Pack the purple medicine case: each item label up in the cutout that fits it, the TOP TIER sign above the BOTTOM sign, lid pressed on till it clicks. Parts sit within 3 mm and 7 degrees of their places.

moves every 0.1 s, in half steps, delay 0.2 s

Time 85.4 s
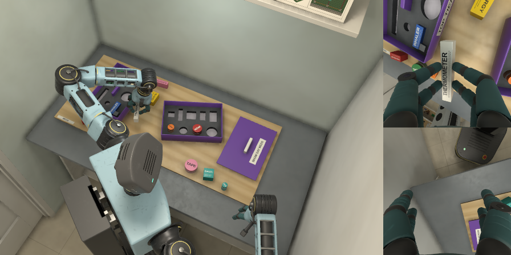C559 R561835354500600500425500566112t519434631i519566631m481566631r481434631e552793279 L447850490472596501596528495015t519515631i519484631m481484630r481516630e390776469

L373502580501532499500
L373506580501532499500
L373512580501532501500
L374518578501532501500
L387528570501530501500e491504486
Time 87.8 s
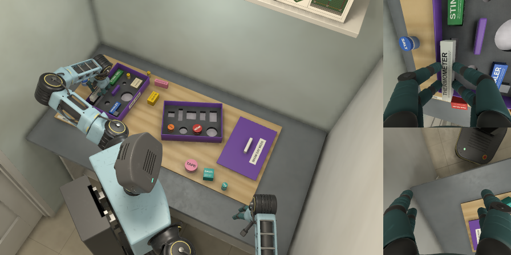C559 R561835354500600500425500566112t519434631i519566631m481566631r481434631e552793279 L398860522476596513585528454015t519515631i519484631m481484630r481516630e380771455

L497540500
L499546499
L497544497
L500536497
L497528497
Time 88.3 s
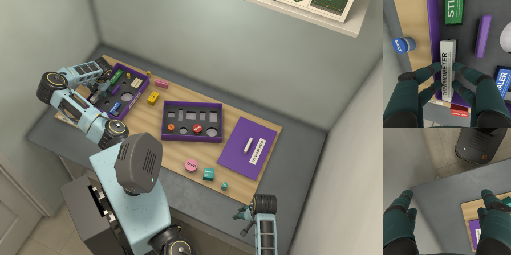C559 R561835354500600500425500566112t519434631i519566631m481566631r481434631e552793279 L398866522475596513584528454015t519515631i519484631m481484630r481516630e381772457

L500522497
L500516497
hold
L499502499501500499500
hold
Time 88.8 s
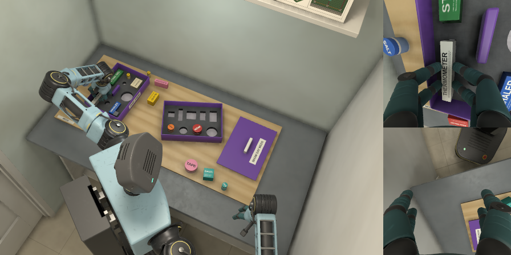C559 R561835354500600500425500566112t519434631i519566631m481566631r481434631e552793279 L398871522475596514584528454015t519515631i519484631m481484630r481516630e382774460

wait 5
L497498497
Le497506497
Lm500508498
hold
hold
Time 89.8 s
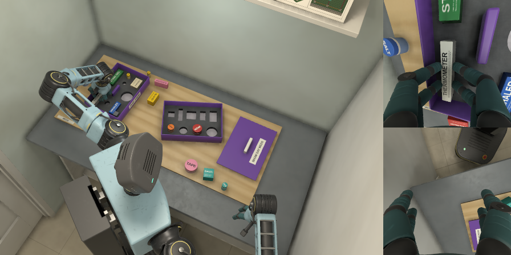C559 R561835354500600500425500566112t519434631i519566631m481566631r481434631e552793279 L398872522476596514584528454015t519515631i519484631m481484630r481516630e382774460

hold
Lt500496499i500506498m500504499r500494498
Lt500500501i500501500m500500499r500499500
Lt500502500i500498500m500498500r500502500
Lt500504500i500496500m500496500r500504500
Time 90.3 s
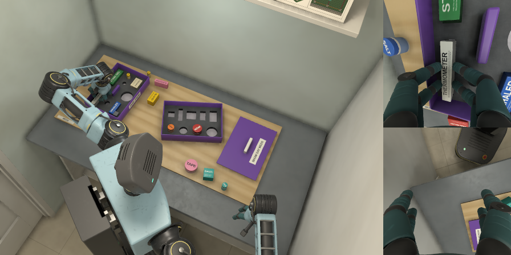C559 R561835354500600500425500566112t519434631i519566631m481566631r481434631e552793279 L398872522476596514584528454015t519515631i519484631m481484631r481516631e382775459

Lt500503499m500496500
Li500497500
Li500497500m500497500
Li500498500
L499492499
L499478499
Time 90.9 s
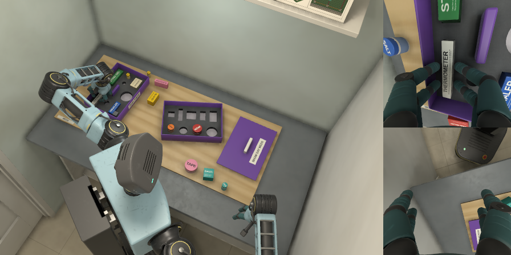C559 R561835354500600500425500566112t519434631i519566631m481566631r481434631e552793279 L398872522476596514584528454024t519520630i519480631m481480630r481520631e382775459

L504462498499500499500
L518446498498500496500t500501500i500501500
L544440499495500493500i500500501r500501500
L578442500492498488500t500501500
L606452501491498484500t500511500i500490500m500490500r500511500e511514521
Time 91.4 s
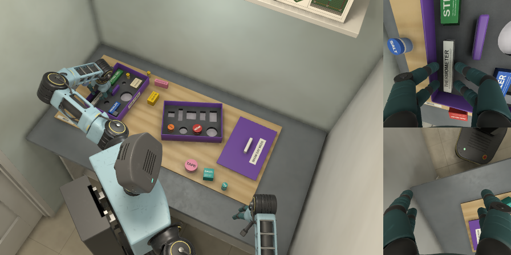C559 R561835354500600500425500566112t519434631i519566631m481566631r481434631e552793279 L399866522477596513584527454025t519520630i519479631m481479630r481520631e381773458

L625464501489498479500i500490500m500490501e517524532
L633476501487498478500e525532541
L636484501489500477500t500503500
L639492500487500475500
L639500500487498475500
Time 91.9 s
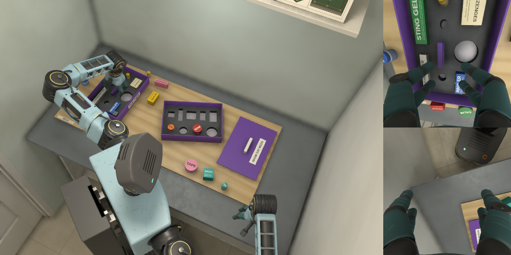C559 R561835354500600500425500566112t519434631i519566631m481566631r481434631e552793279 L421858523488599507587514453045t519531631i519470631m481470631r481530631e383775462

L639508500487498475500
L639518500489498477500
L628528501490500478500
L608542499490500481500
L578550497494500486500
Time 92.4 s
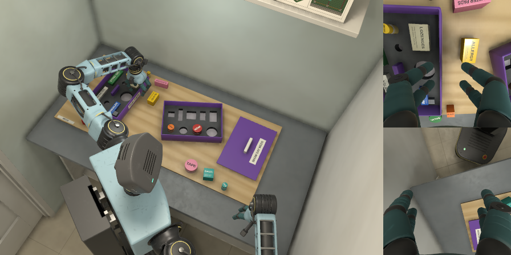C559 R561835354500600500425500566112t519434631i519566631m481566631r481434631e552793279 L446859523502600499589498454046t519531631i519469631m481469631r481531631e392782472

L545550497
L521540497
hold
hold
hold
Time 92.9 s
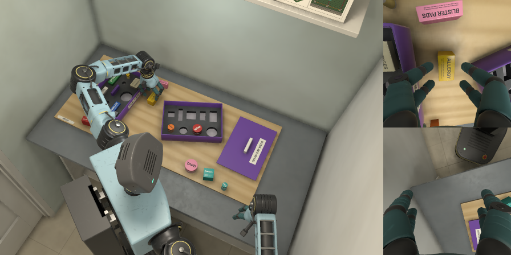C559 R561835354500600500425500566112t519434631i519566631m481566631r481434631e552793279 L461868523510599494588488454046t519531631i519469631m481469631r481531631e401787478

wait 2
L500506497
L500514497499500499500
L500522497
L500524497
L500520497501500499500
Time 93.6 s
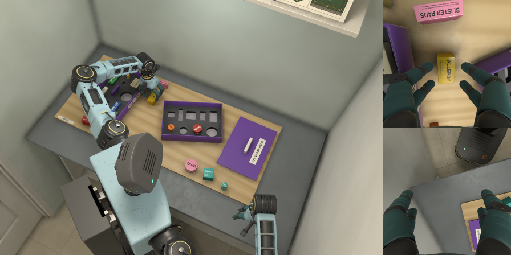C559 R561835354500600500425500566112t519434631i519566631m481566631r481434631e552793279 L461870523510599494588488454046t519531631i519469631m481469631r481531631e402788479

L500514497
L500508497
hold
hold
Lt500495500i500505500m500505500r500495500
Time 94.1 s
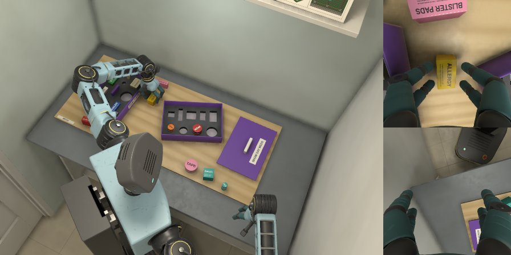C559 R561835354500600500425500566112t519434631i519566631m481566631r481434631e552793279 L462874523511599494588487454046t519531631i519469631m481469631r481531631e403789479

Lt500491500
L499498499t500496500i500505500m500506500
Lt500496500i500505500m500506499r500495500
Lt500497500i500505500r500495500
Lm500504500r500495500
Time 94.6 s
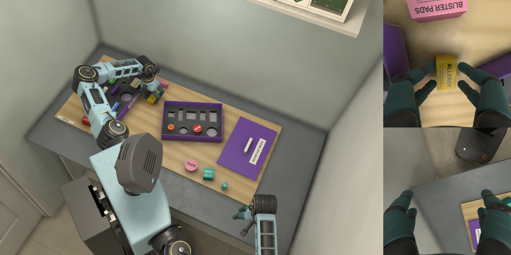C559 R561835354500600500425500566112t519434631i519566631m481566631r481434631e552793279 L462874523511599494588487454035t519525631i519473631m481473631r481527631e403789479

Lt500498500i500504499m500505499r500496499
Lt500495498i500510497m500510497r500492497
L499496499t500492497i500514495m500514495r500488496
L499484499i500513496m500513496
L503466497500498500500t500493498
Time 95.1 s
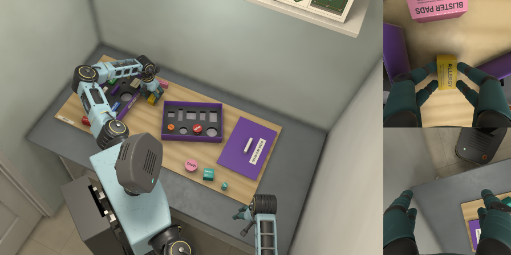C559 R561835354500600500425500566112t519434631i519566631m481566631r481434631e552793279 L462874523511599494588487454031t519523631i519476631m481477631r481524631e403789479

L515436492500496500500
L533412487500494500500
L559404475500490500500
L585410468500486500500
L607424461500482500500
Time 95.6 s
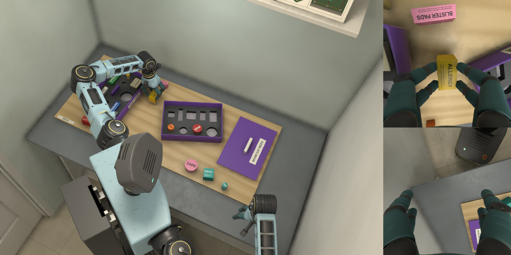C559 R561835354500600500425500566112t519434631i519566631m481566631r481434631e552793279 L464865522511599495589487456029t519523630i519477631m481478630r481523630e401787478

L622438456499480501500
L629452454499478501500
L633464450500476500500e590524534
L636476450500476500500e598524528
L636484450501476501500e605520524
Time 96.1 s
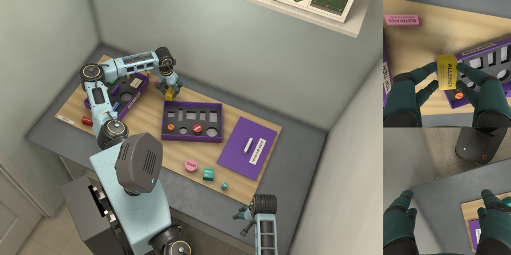C559 R561835354500600500425500566112t519434631i519566631m481566631r481434631e552793279 L483852516511599496593488466029t519523630i519477631m481478630r481523630e409790482

L636492450501476501500e614518519
L636500450501476501500e617520510
L637508451501476499500
L635518451501476499500
L621532455501480499500
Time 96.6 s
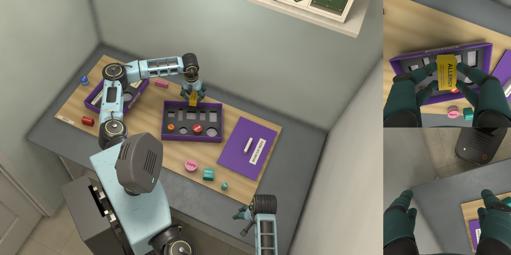C559 R561835354500600500425500566112t519434631i519566631m481566631r481434631e552793279 L512850505510599498598489483029t519523630i519477631m481478630r481523630e430794487

L600544460501482499500
L566548473
L535546485
L512532495
L501518499
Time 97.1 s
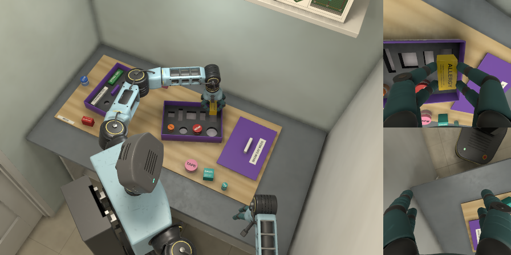C559 R562835354500600500425500566112t519434631i519566631m481566631r481434631e552793279 L533856498510599499599490495029t519523630i519477631m481478630r481523630e451799485

L499508499500500500500
hold
hold
hold
L499510499501502499500
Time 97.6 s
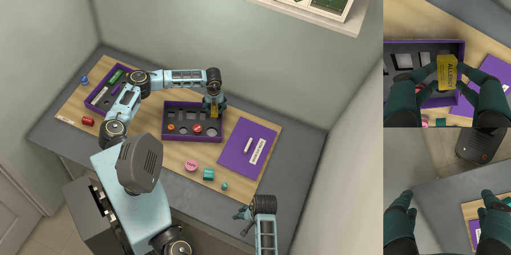C559 R561835354500600500425500566112t519434631i519566631m481566631r481434631e552793279 L534860498511599500599489496029t519523630i519477631m481478630r481523630e453800484

L497524500501504499500
L496540499
L497546500501502499500
L499544499
L497536500
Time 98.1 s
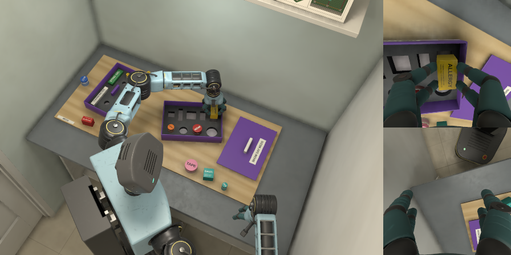C559 R561835354500600500425500566112t519434631i519566631m481566631r481434631e552793279 L534864498511599500599489494029t519523630i519477631m481478630r481523630e453801484

L499526499
L497520497
hold
L499506499
hold
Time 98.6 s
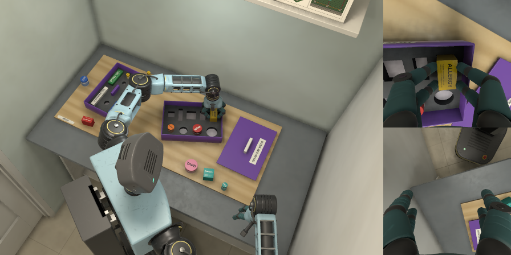C559 R561835354500600500425500566112t519434631i519566631m481566631r481434631e552793279 L534870498511599500599489494029t519523630i519477631m481478630r481523630e453804483

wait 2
Lt500495499i500509498m500509498r500491498
Lt500498499i500503499m500503499r500497499
Lt500501500i500499500m500499500r500501500
Lt500503500i500497500m500497500r500503500
Lt500503500i500497500m500497500r500503500
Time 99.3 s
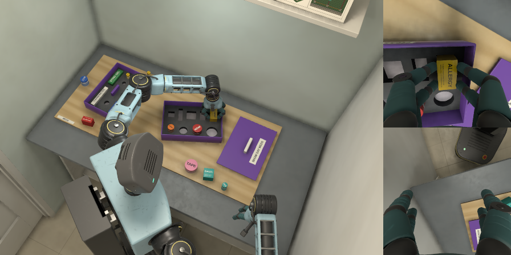C559 R561835354500600500425500566112t519434631i519566631m481566631r481434631e552793279 L534871498511599500599489494030t519523630i519477631m481477631r481524630e453804483

Lr500503500
Lt500502500i500498500m500497500
Lr500501500
L499496499r500501500
L499484499i500499500
L498468496
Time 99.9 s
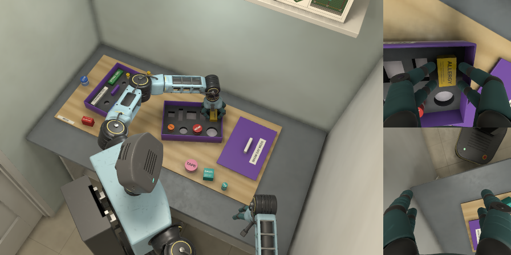C559 R561835354500600500425500566112t519434631i519566631m481566631r481434631e552793279 L534871498511599500599489494038t519527630i519473631m481473631r481527630e453804483

L500450476
L503436452i500499500
L505436419500500503500t500501501m500499500r500501501
L509444390499500504500i500501500m500500501
L511458370499498507500t500498500i500506499m500505499r500495499
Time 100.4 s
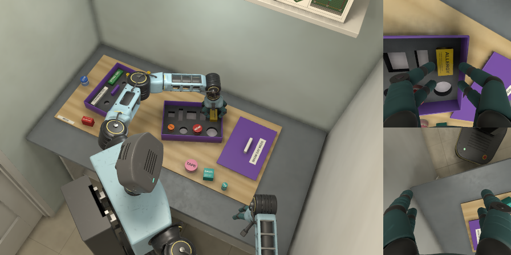C559 R561835354500600500425500566112t519434631i519566631m481566631r481434631e552793279 L535863494512599500599488494039t519527630i519472631m481472631r481528630e452802484

L513468359t499500500i500501500m500501500r500499500
L513478353500498506500t500496499i500505499m500505499r500494499
L511486352499500504500t500501500i500499500m500500501r500501500e550500483
L511492352498500506500t500497499i500505499m500505499r500495499
L511496352498498506500t500500501i500498501m500498501r500501501
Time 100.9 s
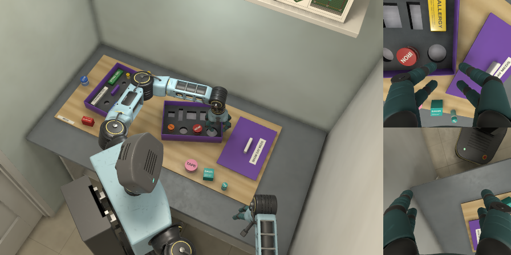C559 R562835354500600500425500566112t519434631i519566631m481566631r481434631e552793279 L537856469508600501600492495034t518526630i519475630m481475631r481525631e456801483

L511502352498498506500m500498500
L511506352499498504500t500501501
L511510352499498504500
L511514355499500504500r500501500
L511518355499500504500
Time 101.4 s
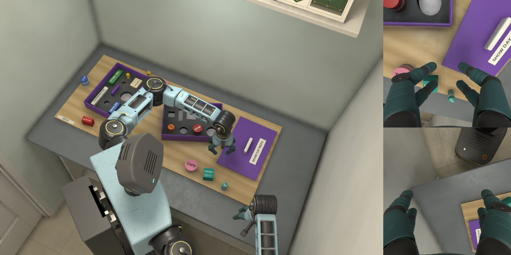C559 R562835354500600500425500566112t519434631i519566631m481566631r481434631e552793279 L540856440505600500600495496035t518526631i519474631m481474631r481525631e468802478

L511524358499500504500
L510534365499498504500
L509542379499498504500
L505544410
L501542445
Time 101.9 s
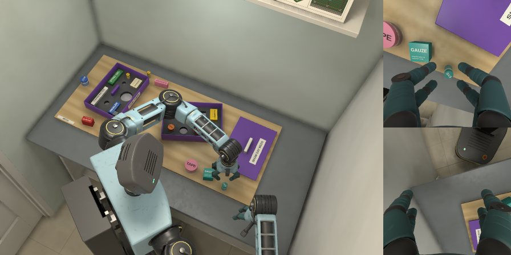C559 R562835354500600500425500566112t519434631i519566631m481566631r481434631e552793279 L542861413501600501600499497036t518526631i519474631m481474631r481526631e483806465

L499530475
hold
L497506497
hold
hold
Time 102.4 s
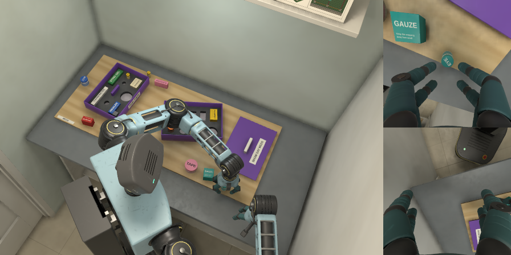C559 R562835354500600500425500566112t519434631i519566631m481566631r481434631e552793279 L543867403500600500600500497036t518526631i519474631m481474631r481526631e488810457

hold
hold
hold
L497498503
L496498504
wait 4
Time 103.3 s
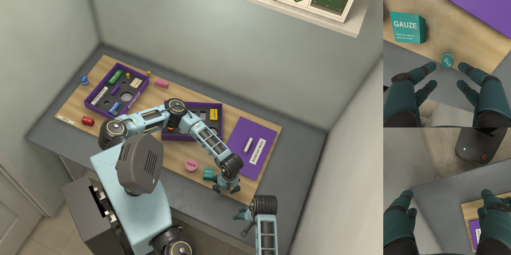C559 R562835354500600500425500566112t519434631i519566631m481566631r481434631e552793279 L543868404500600500600500497036t518526631i519474631m481474631r481526631e488810457

L499508501
L499514501
L499522501
L499524499500500500500
L497520500
L497516500
hold
